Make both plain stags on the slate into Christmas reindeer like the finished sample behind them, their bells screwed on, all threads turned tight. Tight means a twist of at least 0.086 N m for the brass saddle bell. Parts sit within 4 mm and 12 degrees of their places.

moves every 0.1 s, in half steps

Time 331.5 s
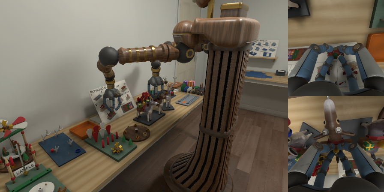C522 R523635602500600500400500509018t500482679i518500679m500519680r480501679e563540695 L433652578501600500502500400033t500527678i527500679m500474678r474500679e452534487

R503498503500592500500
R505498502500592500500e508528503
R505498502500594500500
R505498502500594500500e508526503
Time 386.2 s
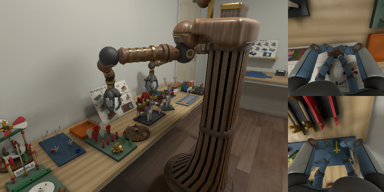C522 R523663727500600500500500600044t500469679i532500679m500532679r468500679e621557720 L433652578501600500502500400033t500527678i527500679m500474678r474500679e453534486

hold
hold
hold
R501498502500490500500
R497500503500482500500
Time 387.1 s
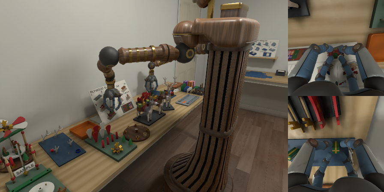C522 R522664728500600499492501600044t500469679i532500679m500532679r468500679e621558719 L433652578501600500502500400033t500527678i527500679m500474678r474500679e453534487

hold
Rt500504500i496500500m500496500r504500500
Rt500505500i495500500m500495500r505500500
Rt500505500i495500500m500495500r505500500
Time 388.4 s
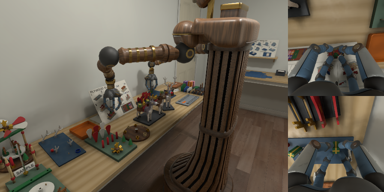C522 R522660727500600499492501600029t500476679i524500679m500525679r475500679e622554720 L433652578501600500502500400033t500527678i527500679m500474678r474500679e453534487

R501402497
R501394497
R502392495500498500500e502442505
R502392484500494500500e502438504
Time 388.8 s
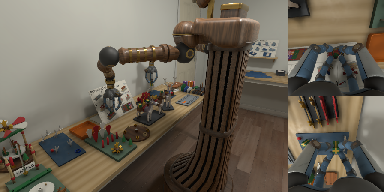C522 R522635727499600500491500600030t500476679i524500679m500525679r475500679e625541722 L433652578501600500502500400033t500527678i527500679m500474678r474500679e453534486

R500400465499488498500e496448502
R498424437499480498500e487464499
R497452411499472498500e481474497
R495474397499466498500e477486497
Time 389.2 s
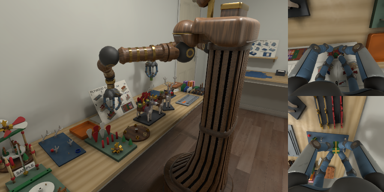C522 R521618714499600500477500597030t500476679i524500679m500525679r475500679e625530722 L433652578501600500502500400033t500527678i527500679m500474678r474500679e452534487

R497494390499464498500e472500497
R495498391500464500500e463500495
R497502390497464499500e460502494
R497500390497464499500e456504494
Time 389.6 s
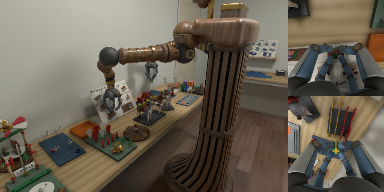C522 R520618690500600501451500587030t500476679i524500679m500525679r475500679e618529721 L433652578501600500502500400033t500527678i527500679m500474678r474500679e453535486

R497498390497464499500e449506490
R497500390500464500500e441506487
R497502390500464500500e441508487
R495496391498464501500e438504484
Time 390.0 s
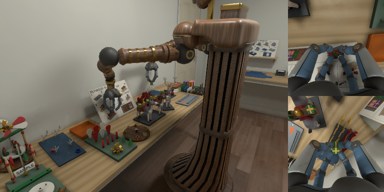C522 R519617666500600501429499570030t500476679i524500679m500525679r475500679e607529719 L433652578501600500502500400033t500527678i527500679m500474678r474500679e453534486

R499500391497464499500t500506497m499493497r508499496e431508478
R499500391497464499500e427506474
R497498392498464501500
R497500392500464500500
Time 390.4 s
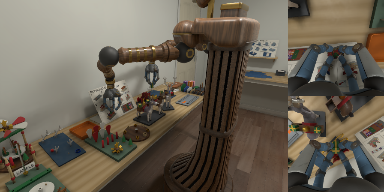C522 R518618641500600500412500548029t500476679i524500679m500525679r475500679e591530713 L433652578501600500502500400033t500527678i527500679m500474678r474500679e452534487

R497500392499464498500
R497498392497464499500e417506452
R497498392498464501500e421504450
R497498392498464501500e420510444
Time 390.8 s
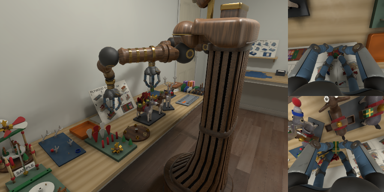C522 R517618617501600501402501521029t500476679i524500679m500525679r475500679e572531703 L433652578501600500502500400033t500527678i527500679m500474678r474500679e453534487

R498500393498464501500e419512438
R498512402500466500500e426514439
R499526415498472501500e439520442
R502536446498484501500
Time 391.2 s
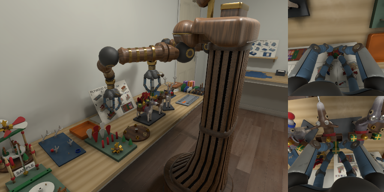C522 R516621595501600501400501496029t500476679i524500679m500525679r475500679e556534689 L433652578501600500502500400033t500527678i527500679m500474678r474500679e452534487

R503538481500494500500
R504526498498498501500
R504508500
hold
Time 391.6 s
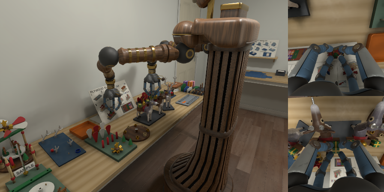C522 R516627592501600500400501493029t500476679i524500679m500525679r475500679e554538687 L433652578501600500502500400033t500527678i527500679m500474678r474500679e452534487

hold
hold
R503500501501500502500
R502502504500502504500
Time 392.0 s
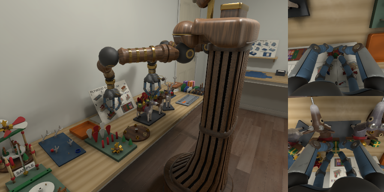C522 R515627592500600500400501493029t500476679i524500679m500525679r475500679e554538687 L433652578501600500502500400033t500527678i527500679m500474678r474500679e452534487

hold
R503502501
R504506498500502500500
R504510498
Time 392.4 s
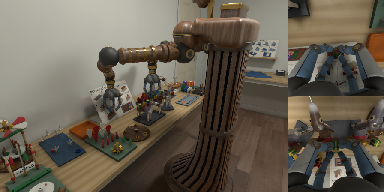C522 R515628593499600500400499495029t500476679i524500679m500525679r475500679e554538687 L433652578501600500502500400033t500527678i527500679m500474678r474500679e452534487

R503510501
R503508501
R503508501
R503510501
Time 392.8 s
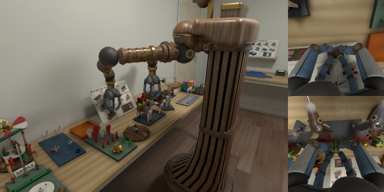C522 R515630593499600500400499495029t500476679i524500679m500525679r475500679e554540687 L433652578501600500502500400033t500527678i527500679m500474678r474500679e452534487

R502510499
R504510498
R504510500
R503510501
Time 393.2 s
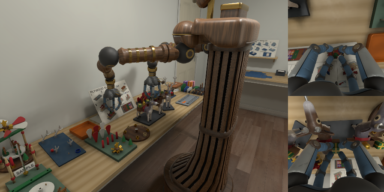C522 R515632592499600500400499495029t500476679i524500679m500525679r475500679e554542687 L433652578501600500502500400033t500527678i527500679m500474678r474500679e452534487

R503508501
R502508499e500502500
R502510499e500502500
R504510500e500506500
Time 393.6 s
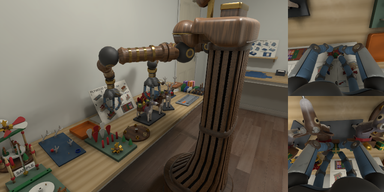C522 R515635593499600500400499495029t500476679i524500679m500525679r475500679e554542687 L433652578501600500502500400033t500527678i527500679m500474678r474500679e452534487

R504508500e500508500
R503502501e500504500
R503500501i494499497m500492496r508500496
hold
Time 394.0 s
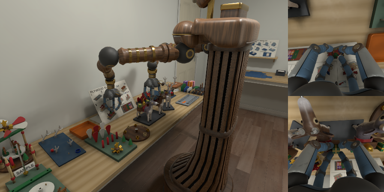C522 R515636593499600500400499495029t500476679i524500679m500525679r475500679e554543687 L433652578501600500502500400033t500527678i527500679m500474678r474500679e452534487

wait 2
Rt500505498m500493497
Rt500502499i497500499m500496499r504500499
Rt500499500i501500500m499500500r499500500
Rm500501500
Rt500498500i502500500m500502500r498500500
Rt500498500i502500500m500502500r498500500
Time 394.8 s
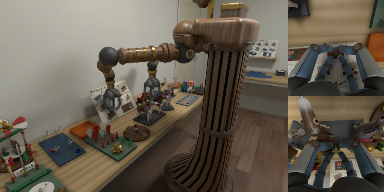C522 R515636593499600500400499495033t500474679i526500679m500526679r474500679e554543687 L433652578501600500502500400033t500527678i527500679m500474678r474500679e452534487

Rt500497500i503500500m500503500r497500500
Rt500495500i505500500m500505500r495500500
hold
hold
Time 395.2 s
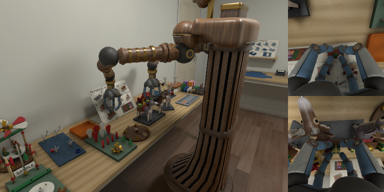C522 R515636593499600500400499495043t500469679i531500679m500531679r469500679e554543687 L433652578501600500502500400033t500527678i527500679m500474678r474500679e452534487

hold
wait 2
R502484499
R504460498
R504436500e503464507
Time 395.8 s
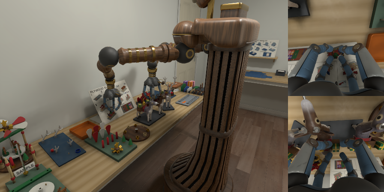C522 R515632592499600500400499495044t500469679i532500679m500532679r468500679e554541687 L433652578501600500502500400033t500527678i527500679m500474678r474500679e452534487

R503416501e503450507
R503402501
R505396502500500500500e507444506
R511400515500502500500e517442514
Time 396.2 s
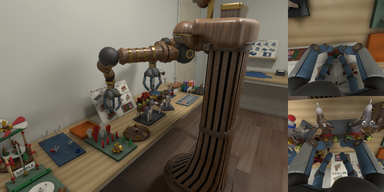C522 R515612593499600500400499495044t500469679i532500679m500532679r468500679e555529688 L433652578501600500502500400033t500527678i527500679m500474678r474500679e452534487

R518408536498504501500e538448531
R530428561498508501500
R540456583499510503500
R544478594497512503500
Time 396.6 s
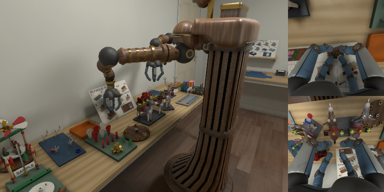C522 R520597602497600499400497499044t500469679i532500679m500532679r468500679e569520699 L433652578501600500502500400033t500527678i527500679m500474678r474500679e452534487

R543492597496512502500e606500571
R543500597498512501500
R543500597499512503500
R543500597499512503500
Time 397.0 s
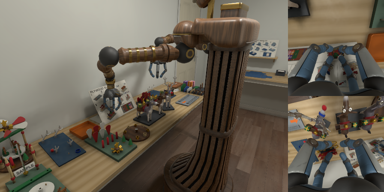C522 R529595624495600497400495508044t500469679i532500679m500532679r468500679e594522714 L433652578501600500502500400033t500527678i527500679m500474678r474500679e453534487

R545500596499512503500e619510541
R545500596499512503500e622506533
R545498596499514503500e623510526
R545498596499514503500e622514518
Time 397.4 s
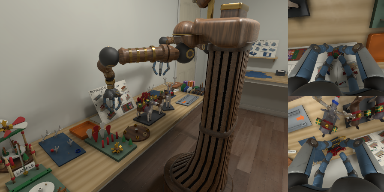C522 R539595648491600496402492519044t500469679i532500679m500532679r468500679e622524722 L433652578501600500502500400033t500527678i527500679m500474678r474500679e453534486

R543500597499512503500e616516509
R543500597499512503500e613516502
R543500597499512503500e609510495
R543500597499512503500e605512490
